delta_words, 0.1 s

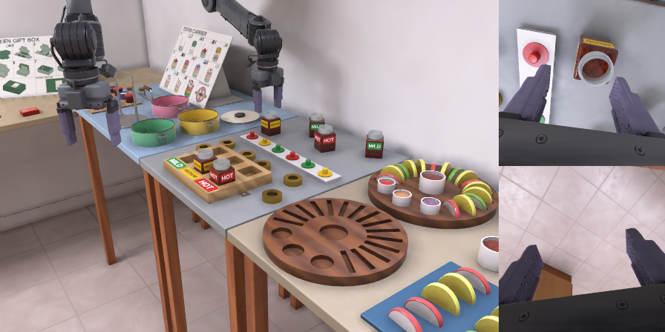R -349 364 954, 2 100 -4, 98 -3 -18, 94. L 47 471 1489, 0 100 0, 84 0 55, 68. Base. Camera 573, -1 42 91, 100 3 0

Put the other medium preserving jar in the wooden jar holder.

R right 0 tipaway 0 L right 8 down 2 away 13 tipaway 0 B500500500
